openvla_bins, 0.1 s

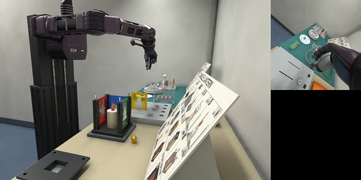R 72 -127 970, -2 98 20, 29 -19 94, 17, tips 13 25 105, 20 54 105, 6 54 105, -8 34 56, -18 33 50. Base. Camera 287, 2 -98 -20

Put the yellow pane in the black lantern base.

128 128 128 128 128 128 53 128 128 128 128 128 128 128 128 128 128 128 128 128 128 128 130 109 128
